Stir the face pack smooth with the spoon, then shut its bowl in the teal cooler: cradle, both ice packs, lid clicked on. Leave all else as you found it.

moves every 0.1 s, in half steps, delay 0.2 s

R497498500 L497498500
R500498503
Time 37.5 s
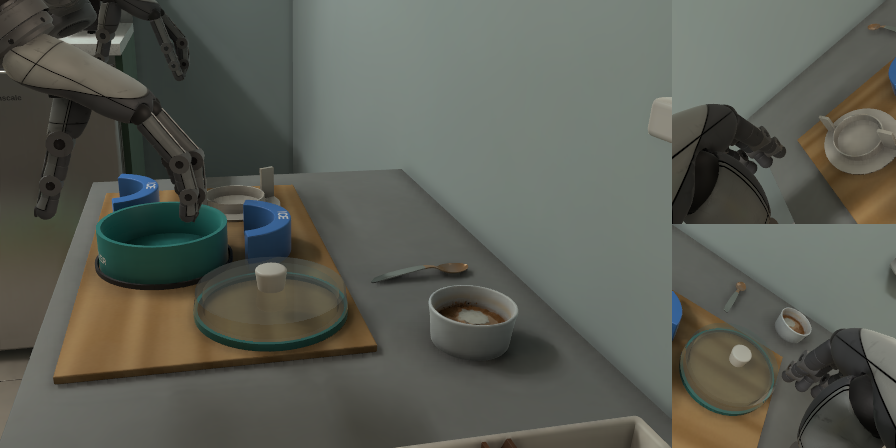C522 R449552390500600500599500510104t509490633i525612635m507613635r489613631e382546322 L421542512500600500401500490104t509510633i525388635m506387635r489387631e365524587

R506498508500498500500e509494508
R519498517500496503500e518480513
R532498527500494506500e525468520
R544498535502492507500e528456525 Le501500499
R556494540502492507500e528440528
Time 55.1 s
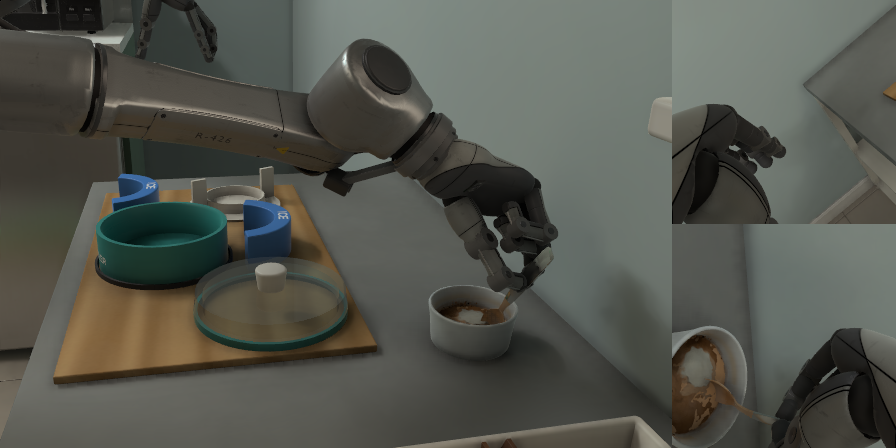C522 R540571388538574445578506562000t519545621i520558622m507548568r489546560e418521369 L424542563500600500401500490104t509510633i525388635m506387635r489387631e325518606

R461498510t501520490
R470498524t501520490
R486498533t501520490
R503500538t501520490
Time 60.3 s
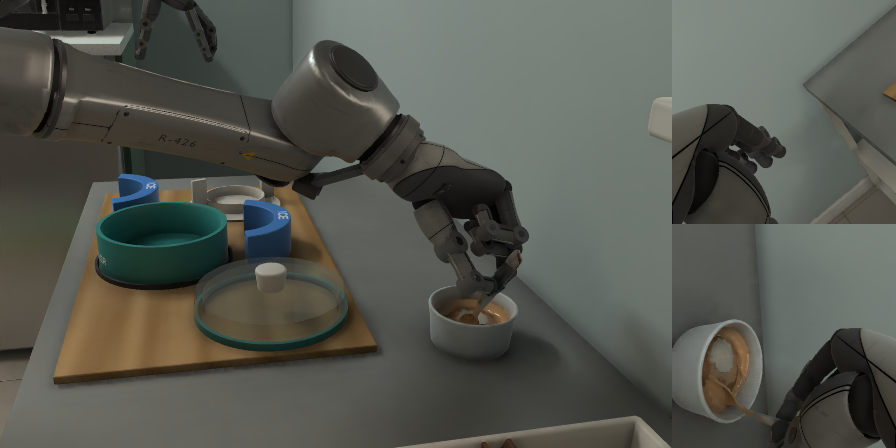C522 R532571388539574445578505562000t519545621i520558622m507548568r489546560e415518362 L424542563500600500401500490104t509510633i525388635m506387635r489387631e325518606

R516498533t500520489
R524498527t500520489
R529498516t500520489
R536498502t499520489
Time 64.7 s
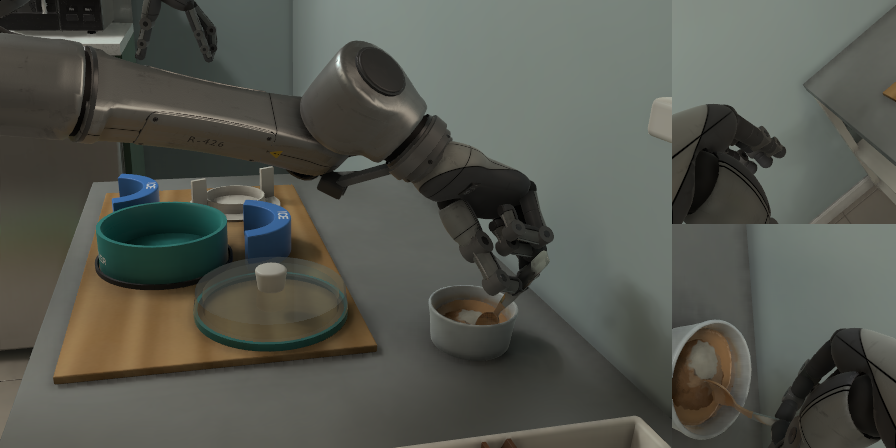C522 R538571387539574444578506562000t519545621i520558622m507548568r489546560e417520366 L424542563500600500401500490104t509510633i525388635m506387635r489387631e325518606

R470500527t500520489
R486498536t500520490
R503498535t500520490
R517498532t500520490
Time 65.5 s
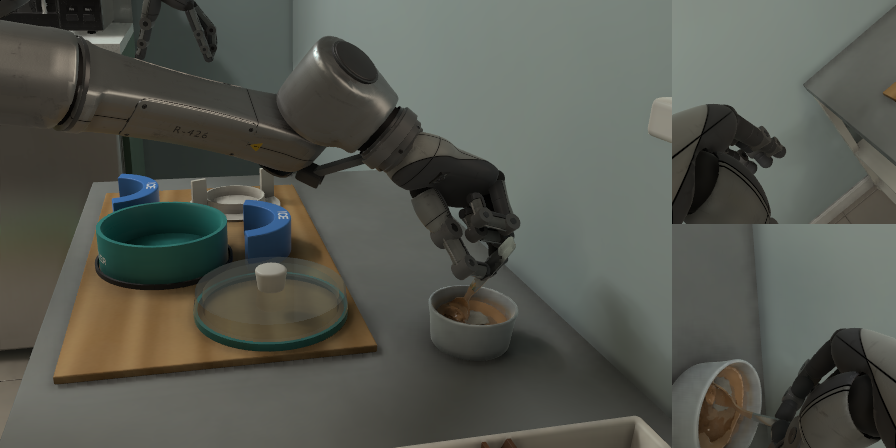C522 R536571397538574445578506562000t519545621i520558622m507548568r489546560e419520372 L424542563500600500401500490104t509510633i525388635m506387635r489387631e326518606

R524498470t500520490
R508498461t500520490
R492498461t500520490e492496479
R477496466t500520490
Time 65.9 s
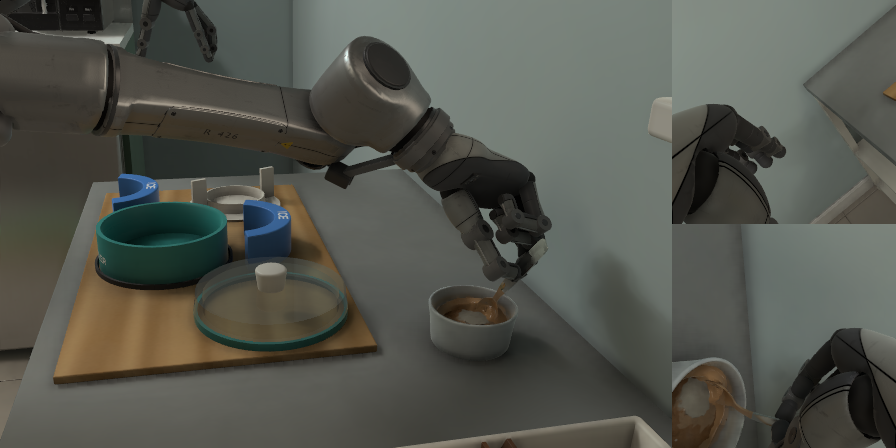C522 R543571393538574445578506562000t519545621i520558622m507548568r489546560e421524376 L424542563500600500401500490104t509510633i525388635m506387635r489387631e325518606

R469496472t500520490
R462498482t500520489
R459500495t500520489
R462500512t500520489
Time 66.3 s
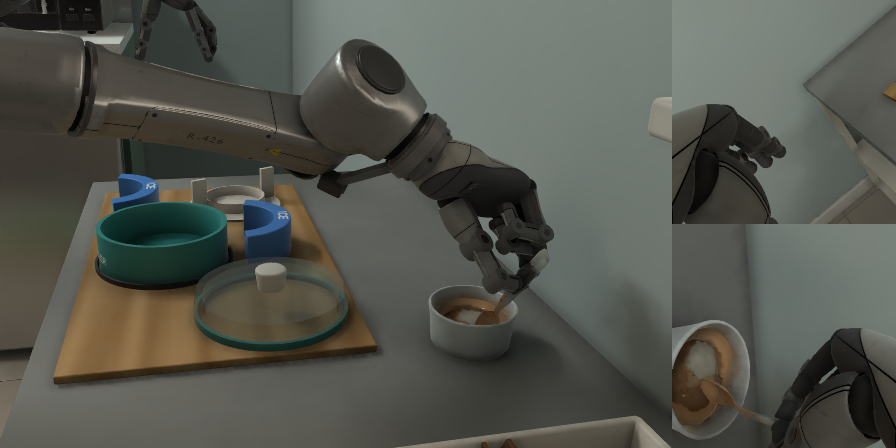C522 R538571387539574444578505562000t519545621i520558622m507548568r489546560e417520366 L424542563500600500401500490104t509510633i525388635m506387635r489387631e325518606

R470500527t500520490
R486498536t500520490
R503498535t500520490
R517498532t500520490
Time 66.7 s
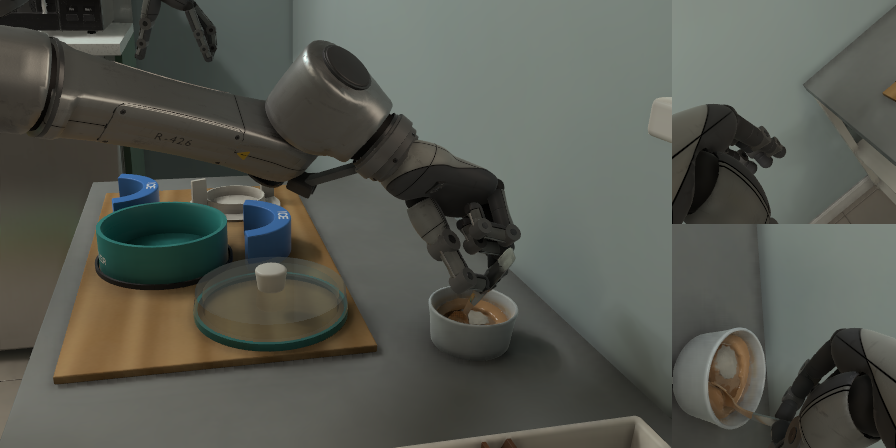C522 R532571390539574445578505562000t519545621i520558622m507548568r489546560e415518363 L424542563500600500401500490104t509510633i525388635m506387635r489387631e325518606

R525498526t500520490
R532498513t500520489
R535498500t500520489
R532498486t500520490
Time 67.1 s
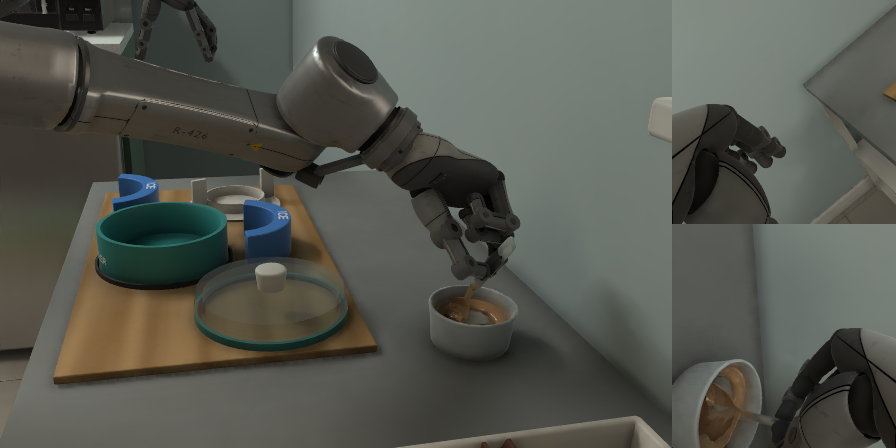C522 R536571397538574445578506562000t519545621i520558622m507548568r489546560e419520372 L424542563500600500401500490104t509510633i525388635m506387635r489387631e326518606

R525498472t500520490
R509498463t500520490e502508507
R490498461t500520490
R476496464t500520490
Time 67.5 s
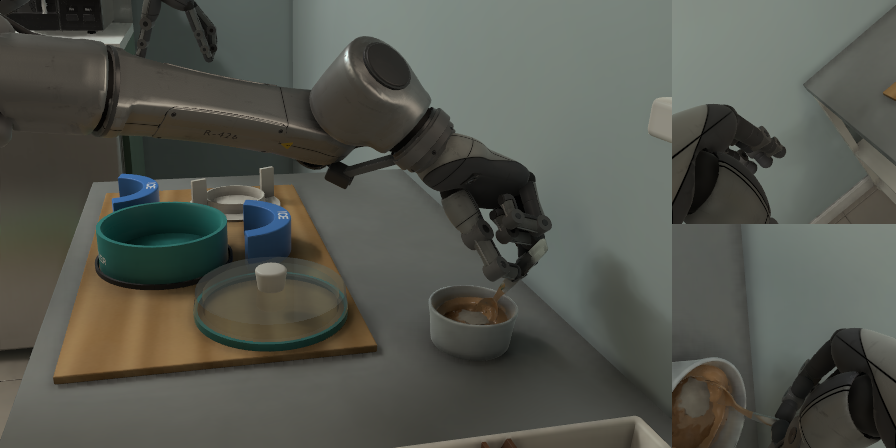C522 R543571393538574445578506562000t519545621i520558622m507548568r489546560e421524377 L424542563500600500401500490104t509510633i525388635m506387635r489387631e325518606

R469498469t500520490
R464498483t500520489
R460498496t500520489
R462498512t500520489
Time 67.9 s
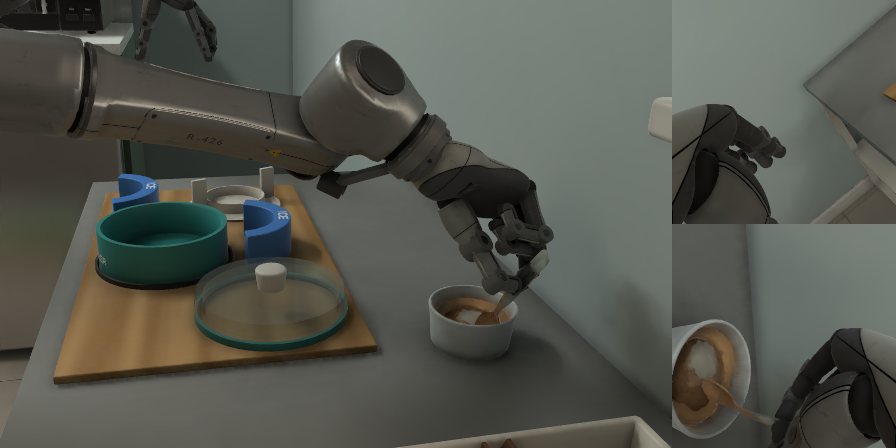C522 R538571387539574444578505562000t519545621i520558622m507548568r489546560e417520366 L424542563500600500401500490104t509510633i525388635m506387635r489387631e325518606

R470500527t500520490
R485500535t500520490
R503498538t500520490
R517498532t500520490i503481487
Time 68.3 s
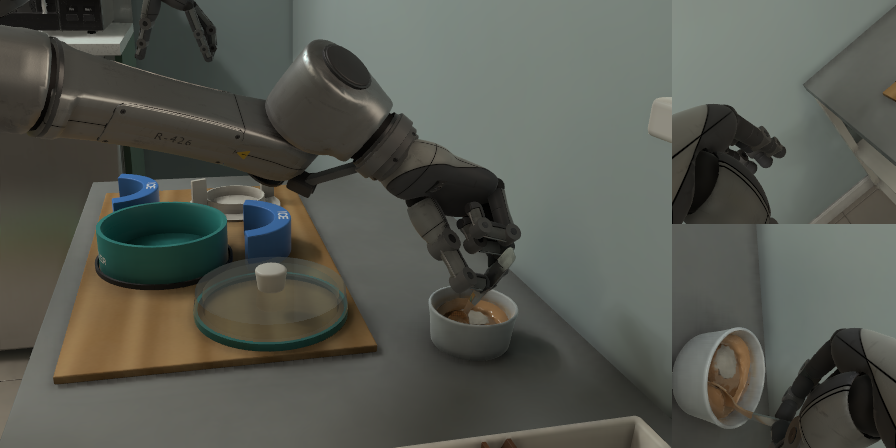C522 R532571390539574445578505562000t519545621i520558622m507548568r489546560e415518363 L424542563500600500401500490104t509510633i525388635m506387635r489387631e326518606

R525498526t500520490e521510554
R532498513t500520489
R537496501t500520489
R532498486t500520489
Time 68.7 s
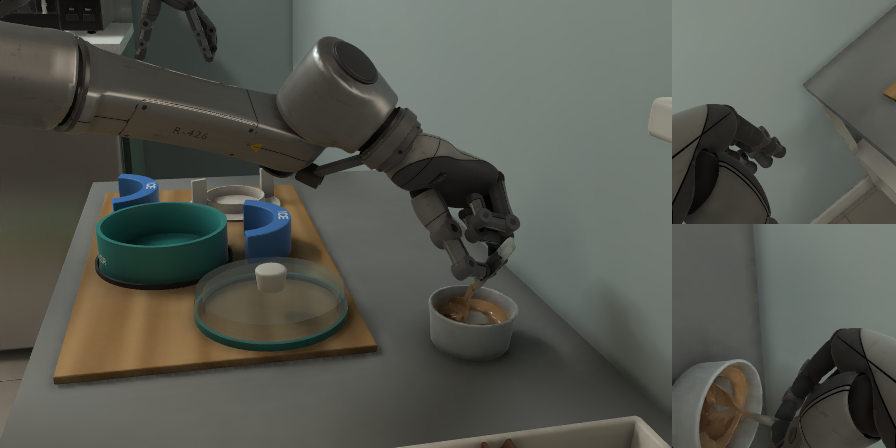C522 R536571397538574444578506562000t519545621i520558622m507548568r489546560e419520372 L424542563500600500401500490104t509510633i525388635m506387635r489387631e326518606

R524498470t500520490
R508498461t500520490
R491498459t500520490
R477498466t500520490
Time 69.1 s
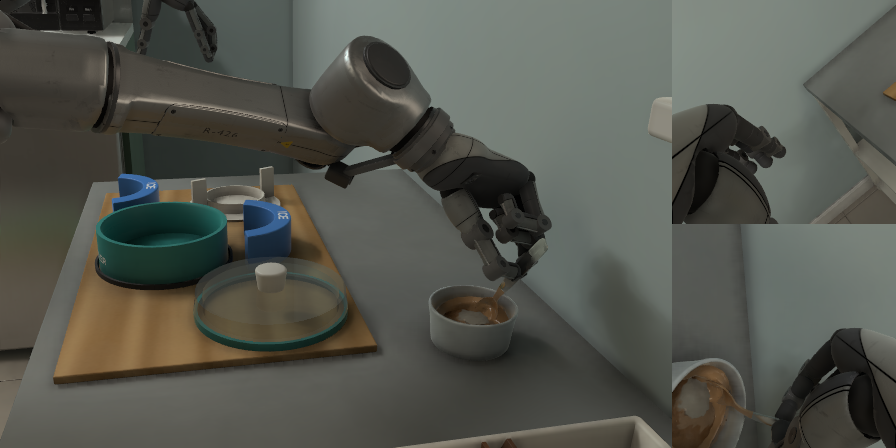C522 R543571393538574445578506562000t519545621i520558622m507548568r489546560e421523377 L424542563500600500401500490104t509510633i525388635m506387635r489387631e325518606

R469498472t500520490
R464498483t500520490
R459498495t500520489e483480463
R462500512t500520489
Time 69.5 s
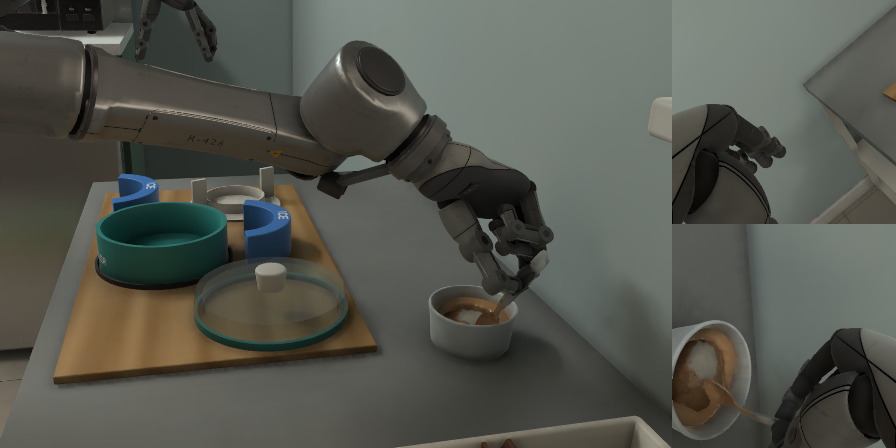C522 R538571387539574444578506562000t519545621i520558622m507548568r489546560e417520366 L424542563500600500401500490104t509510633i525388635m506387635r489387631e325518606

R469498526t500520489
R486498536t500520490
R505498537t500520490
R519500533t500520490
